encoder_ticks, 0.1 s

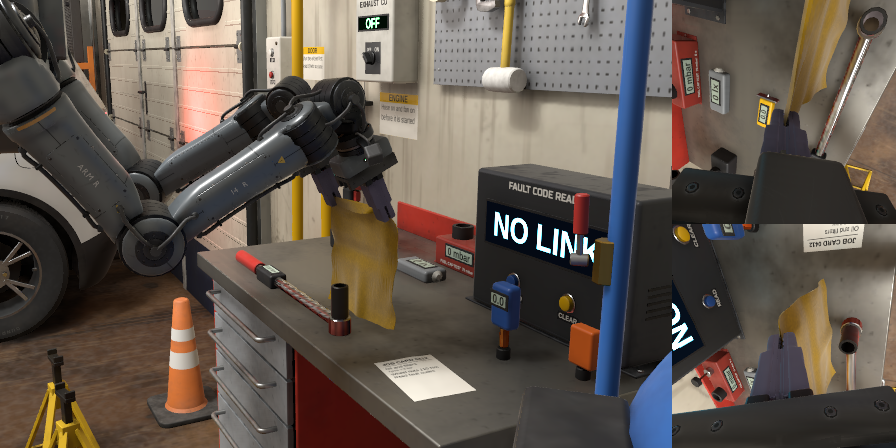R joints 29 -9 0 99 -19 -104 -80, 615 -156 238, 42 7 -91, -89 -15 -42, 3. L joints 32 -5 -28 95 -13 -107 -40, 582 35 230, 41 7 -91, -90 -16 -42, 3. Torso joints 547. Base. Camera 180 -1297 493, 29 93 -22, 96 -29 0
2375,1950,2044,3172,1835,870,1143,3,2415,1994,1733,3130,1895,836,1594,3,547,0,0,2048

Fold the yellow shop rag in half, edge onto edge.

2380,1955,2041,3151,1835,888,1147,0,2420,1997,1734,3111,1894,852,1594,6,547,0,0,2048
